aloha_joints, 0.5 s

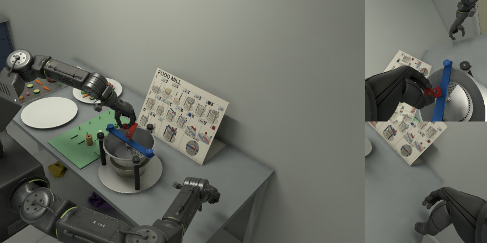R joints 116 78 -126 99 81 -43 20, 534 -419 89, 0 0 -100, 100 9 0, 40, tips 13 13 104, 20 65 105, 5 66 105, -8 34 55, -18 33 50. L joints 118 25 -103 101 92 -55 40, 513 -30 243, 0 0 -100, -77 64 1, 14, tips 13 -25 104, 20 -51 105, 5 -53 105, -8 -35 48, -18 -35 43. Torso joints 721. Base. Camera -152 -850 1063, 62 50 -60, 66 -75 5
[2.062, 0.431, -1.792, 1.758, 1.604, -0.965, 0.707, 0.17, 0.013, -0.025, 0.104, 0.020, -0.051, 0.105, 0.005, -0.053, 0.105, -0.008, -0.035, 0.048, -0.018, -0.035, 0.043, 2.016, 1.359, -2.196, 1.728, 1.418, -0.748, 0.355, 0.50, 0.013, 0.013, 0.104, 0.020, 0.065, 0.105, 0.005, 0.066, 0.105, -0.008, 0.034, 0.055, -0.018, 0.033, 0.050, 0.721, 0.000, 0.000, 0.000]

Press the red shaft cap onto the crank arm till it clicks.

[2.041, 0.394, -1.807, 1.724, 1.584, -0.939, 0.716, 0.00, 0.014, -0.037, 0.101, 0.019, -0.046, 0.104, 0.005, -0.046, 0.103, -0.009, -0.035, 0.047, -0.018, -0.034, 0.043, 2.018, 1.361, -2.195, 1.729, 1.419, -0.751, 0.354, 0.50, 0.013, 0.013, 0.104, 0.020, 0.065, 0.105, 0.005, 0.066, 0.105, -0.008, 0.034, 0.056, -0.018, 0.033, 0.050, 0.720, 0.000, 0.000, 0.000]
